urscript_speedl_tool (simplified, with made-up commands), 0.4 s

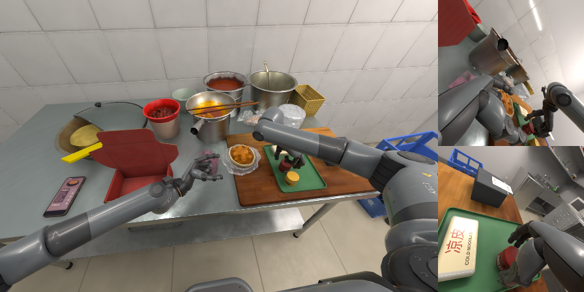R 289 552 444, 0 100 0, 88 0 -47, 62, tips 17 8 123, 27 86 124, 6 86 124, -13 41 67. L -7 486 363, 99 -1 12, 11 -12 -99, 53, tips 16 1 123, 28 -93 125, 6 -43 74, -13 -40 66. Base. Head -8 46. Camera 628, 0 72 69, 100 0 0

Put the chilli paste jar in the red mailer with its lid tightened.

right: speedl(in_tool([0.000, -0.002, -0.063, 0.02, 0.00, -0.66]), a=5)
right: rq_move(91)
right: set_thumb([0.000, 0.000, 0.000])
right: set_index([0.000, 0.000, 0.000])
right: set_middle([0.000, 0.000, 0.000])
right: set_ring([0.000, 0.000, 0.000])
left: speedl(in_tool([0.000, 0.000, 0.000, 0.00, 0.00, 0.00]), a=5)
left: rq_move(115)
left: set_thumb([0.000, 0.000, 0.000])
left: set_index([0.000, 0.000, 0.000])
left: set_middle([0.000, 0.000, 0.000])
left: set_ring([0.000, 0.000, 0.000])
set_base([0.000, 0.000, 0.000])
set_head([0.00, 0.00])
